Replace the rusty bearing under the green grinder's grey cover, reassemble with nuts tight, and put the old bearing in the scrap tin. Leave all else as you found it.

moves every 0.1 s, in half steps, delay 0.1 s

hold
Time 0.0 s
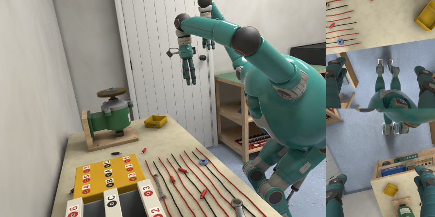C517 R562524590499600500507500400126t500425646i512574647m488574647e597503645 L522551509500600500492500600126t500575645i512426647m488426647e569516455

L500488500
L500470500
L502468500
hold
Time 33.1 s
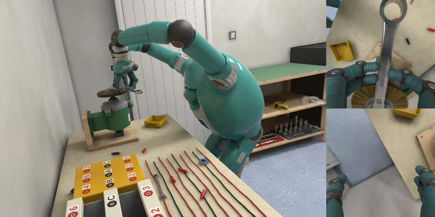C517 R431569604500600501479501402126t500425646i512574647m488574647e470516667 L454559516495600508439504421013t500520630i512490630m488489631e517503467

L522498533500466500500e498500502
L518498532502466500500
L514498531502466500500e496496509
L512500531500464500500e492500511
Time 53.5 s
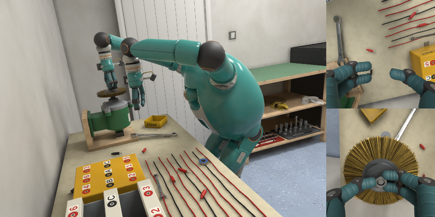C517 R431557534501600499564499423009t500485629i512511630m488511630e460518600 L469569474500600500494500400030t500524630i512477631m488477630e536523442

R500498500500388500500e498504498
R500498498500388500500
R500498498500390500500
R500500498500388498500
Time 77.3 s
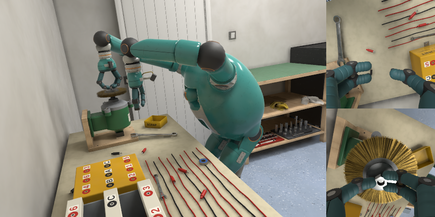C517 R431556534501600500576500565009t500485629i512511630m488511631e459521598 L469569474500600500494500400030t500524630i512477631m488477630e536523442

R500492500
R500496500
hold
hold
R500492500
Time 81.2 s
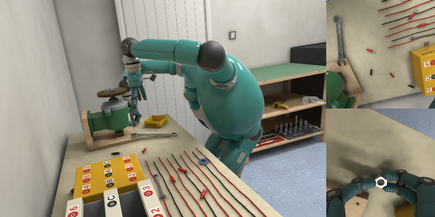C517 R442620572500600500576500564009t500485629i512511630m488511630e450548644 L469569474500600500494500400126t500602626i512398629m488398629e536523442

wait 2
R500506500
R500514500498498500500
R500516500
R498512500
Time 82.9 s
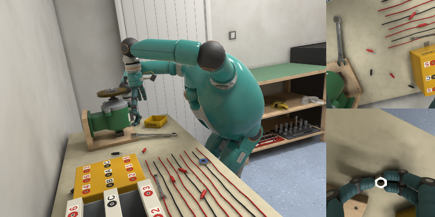C517 R442623572500600499576500565015t500482628i512513630m488513630e450550644 L469569474500600500494500400126t500602626i512398629m488398629e536523442

Rt500493502i500510501m500510501
Rt500495502i500508501m500508501
Ri500506501m500506501
hold
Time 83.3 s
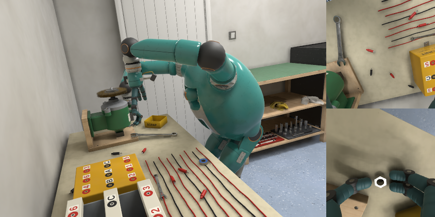C517 R442623572500600499576500565030t500476629i512523630m488523630e450550644 L469569474500600500494500400126t500602626i512398629m488398629e536523442

Rt500500501i500500501m500500501
Rt500504500m500499500
Rt500507499i500497500m500497500
Rt500508498i500495499m500495499 L489486514t500495505i500506504m500506504
L473460539
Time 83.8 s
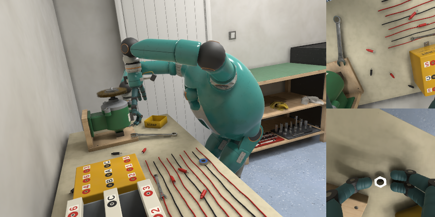C517 R442623572500600500576500565028t500478629i512524630m488524630e450549644 L469569474500600500494500400126t500602626i512398629m488398629e536523442

R498500500 L458448567
R498492502 L446456585t500494505i500505503m500505503
R500486500t500495502i500501501m500501501 L440468592i500505503m500505503e423470564
R500484500 L439470596i500502501m500502501
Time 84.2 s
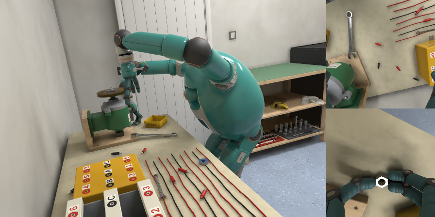C517 R442622572500600500576500565019t500484627i512520629m488519629e450549644 L461560486500600500494500400126t500597631i512404633m488404633e524519450

R498464508t500495502 L441470596i500502501m500502501
R491428523500502500500i500501501m500501501 L439472596t500496503
R486406538 L439472596t500492505i500505503m500505503
R481404551500502500500e522448550 L441472596t500500499i500501500m500501500
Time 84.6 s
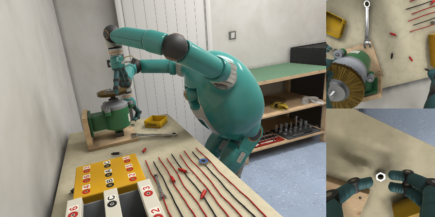C517 R441610575500600499576501564025t500478629i512521630m488521630e452542650 L446552510500600500494500400126t500592635i512407635m488407635e504513472

R479408561500504500500e530450551 L439478598t500502498
R479410563 L437484597
R477410563502504500500 L452492576t500502499
R477410563 L478498536
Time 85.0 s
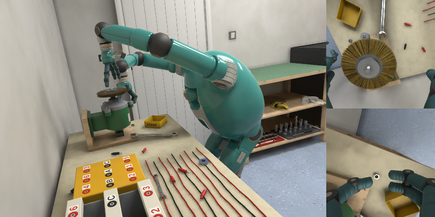C517 R437593586500600499578501563026t500478630i512521631m488521631e457535658 L434548528500600500494500400126t500592634i512409635m488409635e495512491

R477408561500502500500 L495500505
R479410561500502498500
R482430549
R491468525
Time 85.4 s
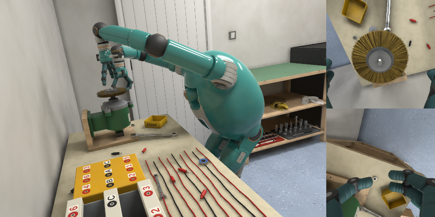C517 R432571602500600499579501561026t500478630i512521631m488521631e464528667 L431548533499600500494500400126t500593634i512408635m488408635e493512497

hold
hold
R500500498
hold
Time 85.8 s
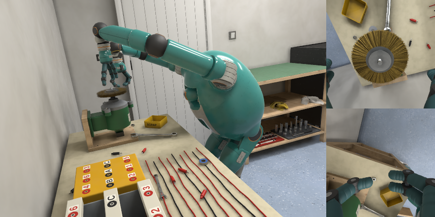C517 R431569603500600499579500561026t500478630i512521631m488521631e465528667 L431548533499600500494500400126t500593634i512408635m488408635e493512497

L500502500
L498516502
L498530502
L498538502500500498500
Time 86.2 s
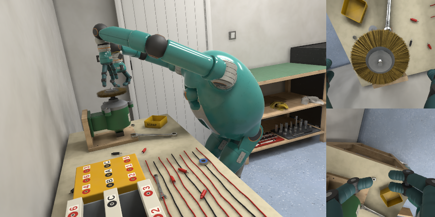C517 R431568603500600500579500561026t500478630i512521631m488521631e464528667 L431550533499600500494500400126t500593634i512408635m488408635e493513497

L500540502
L500540502
L500536500
L500522500
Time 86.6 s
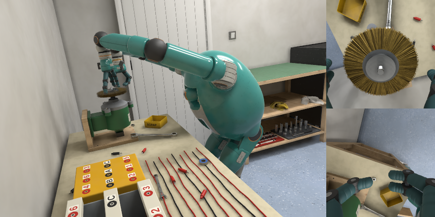C517 R431569603500600500579500561026t500478630i512521631m488521631e464528667 L431560533500600500494500400126t500593634i512408635m488408635e492517493

hold
L500500500
Lt500497502i500504503m500504503
Lt500489508i500512509m500512509
hold
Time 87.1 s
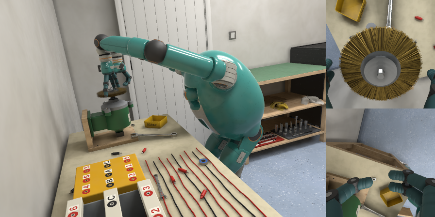C517 R431569603500600500579500561026t500478630i512521631m488521631e464528667 L431561533500600500494500400126t500591634i512410636m488410636e492518493

Lt500490508i500512508m500511508
Lt500489506i500513506m500513506
Lt500493503i500508503m500513504
Lt500496501i500503501m500503501
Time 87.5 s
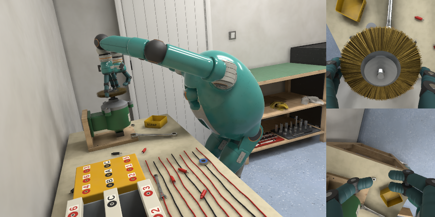C517 R431569603500600500579500561026t500478630i512521631m488521631e464528667 L431561533500600500494500400126t500582642i512421644m488422644e492518493

Lt500489504i500507503m500506503
Lt500482507i500512505m500511505
Lt500481507i500514505m500514505
Li500515505m500515505
Lt500483506
Li500514505
hold
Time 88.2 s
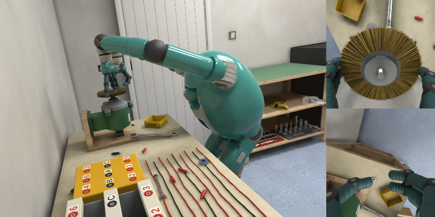C517 R431569603500600500579500561026t500478630i512521631m488521631e464528667 L431561533500600500494500400126t500581642i512421643m488422644e492518493

hold
L500496500
L500492500
L500490500
L500486500
L500484500
L502486500
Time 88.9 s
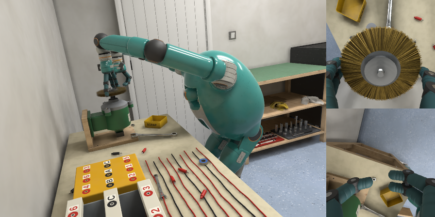C517 R431569603500600500579500561026t500478630i512521631m488521631e464528667 L431559533500600500494500400126t500580642i512421644m488422644e492517493

hold
hold
L500496500
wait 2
L500490500
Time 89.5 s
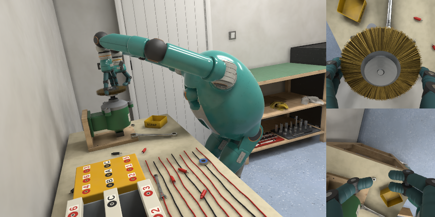C517 R431569603500600500579500561026t500478630i512521631m488521631e464528667 L431558533500600500494500400126t500581642i512421644m488422644e492516494

L500480500
L500470502
L500466500
L500464500
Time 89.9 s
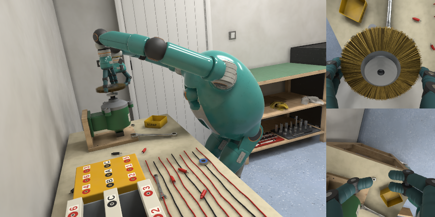C517 R431569603500600500579500561026t500478630i512521631m488521631e464528667 L431553533500600500494500400126t500580642i512421644m488422644e492515496

L500466500
L502478500
L502486500
hold
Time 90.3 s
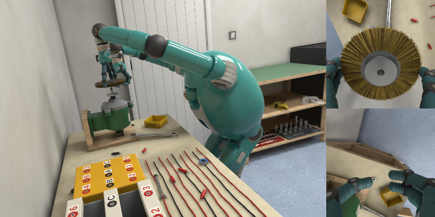C517 R431569603500600500579500561026t500478630i512521631m488521631e464528667 L431548533500600500494500400126t500580642i512421644m488422644e493513498

hold
hold
Rt500494506i500506506m500505505
Rt500478515i500522515m500522515 L500498500
Rt500461517i500541517m500541517
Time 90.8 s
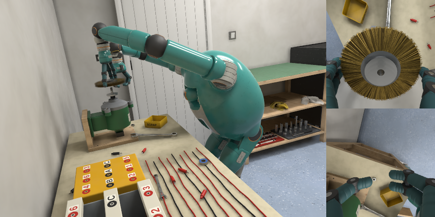C517 R431569603500600500579500561031t500475633i512524634m488523633e464528667 L431548533500600500494500400126t500581642i512421644m488422644e493513498

Rt500458511i500546510m500546510
Rt500469503m500533502
Rt500485499
Rt500491498m500506499
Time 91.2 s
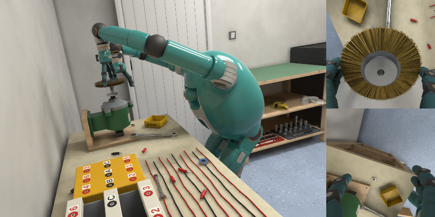C517 R431569603500600500579500561125t500430647i512572647m488571647e464528667 L431548533500600500494500400126t500580642i512421644m488422644e493513498

Ri500502499
R501496496t500502499i500497499m500496499 L507494497
R500474469t500512500i500489500m500488500e490482471 L528482481500506500500i500514506m500513505
R499450436i500489500m500488500 L555472460500512500500
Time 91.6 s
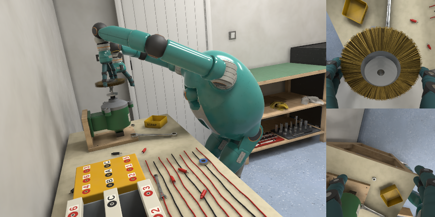C517 R431567601501600499579500561121t500430646i512569647m488568647e464527665 L433547532500600500492500400126t500580642i512421644m488422644e494512495

R501450408t500510500i500489500m500488500 L578484441500516500500
R502466392t500507500i500489500m500489500 L589506435500522500500
R501474388i500489500m500489500e472478398 L586536438500524500500e560508390
R501474388500500502500t500505500i500489500m500489500e481474394 L579554445500524500500
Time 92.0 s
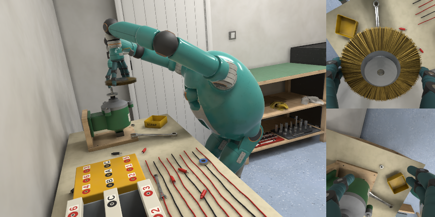C517 R431558579501600500579500561096t500442646i512555647m488554647e457522645 L450549519499600500477500403126t500580642i512421644m488422644e505511472

R501474388t500506500i500489500m500489500 L571572451500524498500
R501474388t500507499i500490500m500495500 L562586456500524498500
R501472388t500508499i500496500m500495500 L558590459500524498500
R501474388t500509500i500496500m500497500e517482381 L555590460500524498500
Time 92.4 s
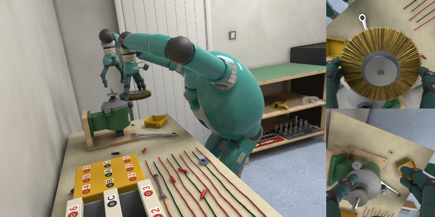C517 R431552554500600500579500561078t500449646i512544647m488545647e456518620 L465567509500600500460500408126t500580642i512421644m488422644e516519455

R500474390t500499500i500499500m500499500e529482377 L555590462500524500500
R501474396t500501500i500495499m500496499e538488375 L557590461500524500500
R501486437500502502500i500499500m500499500 L557588461500524500500
R500496480t500505500m500499500 L557588461500524500500
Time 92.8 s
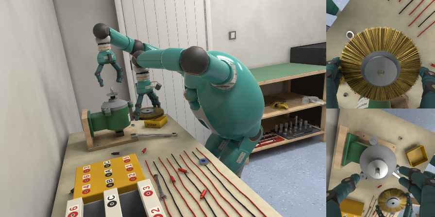C517 R432547534500600500579500561073t500452646i512541646m488542646e462516596 L477588500500600500444500417126t500580642i512421644m488422644e527528444

Rt500501500i500501500 L555590462500524498500
Rt500504500i500497500m500497500 L552590464500522498500e551526472
Ri500500499m500499500 L543596470500514500500
R500500498t500504500i500498500m500497500 L528594481
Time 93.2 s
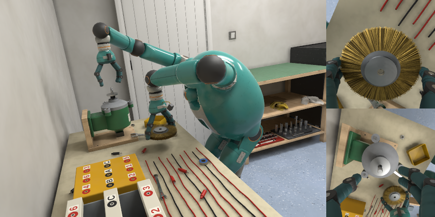C517 R431547534500600500579500561069t500455646i512541647m488541647e462516596 L487606493500600500432500426126t500580642i512421644m488422644e535533439

Rt500502500i500502500m500501500 L514558491500502500500
L504516499
hold
hold
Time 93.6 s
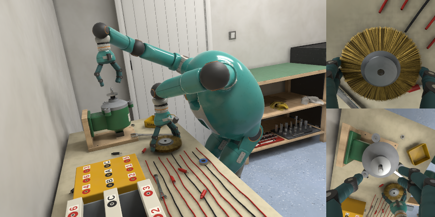C517 R431547534500600500579500561067t500457646i512542647m488541647e462516596 L490617492500600500431500428126t500580642i512421644m488422644e538538437

hold
hold
L498502500
L496508499
L498510500
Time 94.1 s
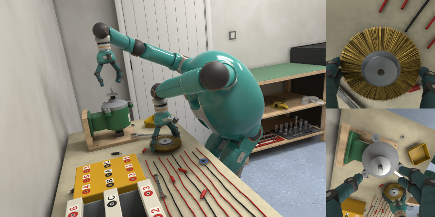C517 R431547534500600500579500561068t500457646i512542647m488541647e462516596 L490617492500600500431500427126t500580642i512421644m488422644e537538437

L500508500
hold
L500498500
hold
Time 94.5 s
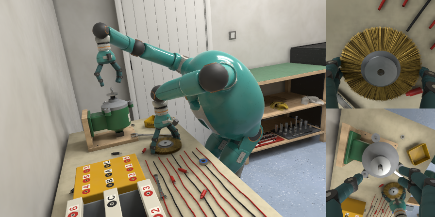C517 R431547534500600500579500561068t500457646i512542647m488541647e462516596 L490619492500600500431500427126t500580642i512421644m488422644e537539437

hold
R498518500 Lt500482507i500514505
R498538500 L498500500t500486506i500510504m500509504
R498546502 Lt500496502i500503501m500503501
R498544502 Lt500501499i500499499m500499499
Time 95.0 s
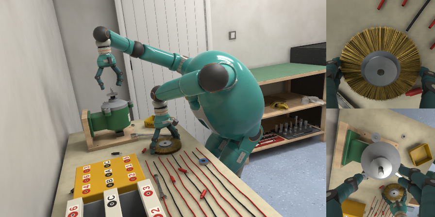C517 R431554534500600500579500561068t500457646i512542647m488541647e460519598 L489620491500600500431500427126t500581642i512421644m488421644e536540437

R498544500 Lt500502499i500498499m500498499
R498542500t500504500i500496500m500496500 Lt500503498i500497498m500497498
R498526500t500505500i500495500m500495500 Lt500504497i500496497m500496497
R500508500t500505500m500495500 Lt500511492i500488492m500488492
